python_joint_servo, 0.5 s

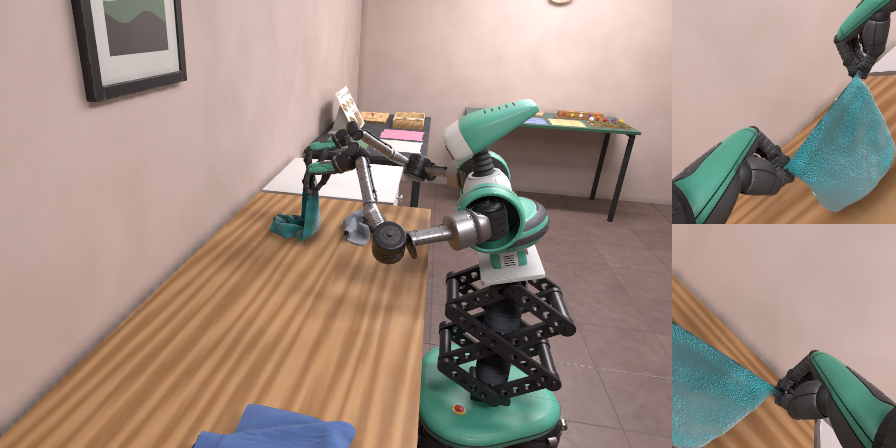R joints 93 39 -48 87 54 -70 22, 720 -172 997, 31 9 -95, 91 25 32, 0, tips 15 44 124, 22 53 126, 4 44 122, -12 47 122, -28 49 109. L joints 91 26 -50 101 35 -88 44, 654 53 995, 31 -4 -95, -94 14 -32, 0, tips 16 -41 125, 22 -52 126, 5 -50 125, -12 -47 122, -28 -49 110. Torso joints 121. Base. Camera 261 1580 1540, 18 -90 -39, -98 -21 3
right.servo_j([1.626, 0.687, -0.836, 1.524, 0.947, -1.214, 0.390])
right.gripper.move(0.000)
right.move_thumb(0.015, 0.044, 0.124)
right.move_index(0.022, 0.053, 0.126)
right.move_middle(0.004, 0.044, 0.122)
right.move_ring(-0.012, 0.047, 0.122)
right.move_little(-0.028, 0.049, 0.109)
left.servo_j([1.595, 0.453, -0.866, 1.760, 0.618, -1.540, 0.768])
left.gripper.move(0.000)
left.move_thumb(0.016, -0.041, 0.125)
left.move_index(0.022, -0.052, 0.126)
left.move_middle(0.005, -0.050, 0.125)
left.move_ring(-0.012, -0.047, 0.122)
left.move_little(-0.028, -0.049, 0.110)
torso.move(0.121)
base.move(0.000, 0.000, 0.000)

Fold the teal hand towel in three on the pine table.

right.servo_j([1.724, 0.686, -0.814, 1.541, 0.971, -1.259, 0.403])
right.move_thumb(0.021, 0.080, 0.104)
right.move_index(0.018, 0.028, 0.114)
right.move_middle(0.005, 0.040, 0.120)
left.servo_j([1.704, 0.443, -0.811, 1.683, 0.696, -1.510, 0.665])
left.move_thumb(0.021, -0.081, 0.103)
left.move_index(0.018, -0.027, 0.114)
left.move_middle(0.005, -0.040, 0.120)
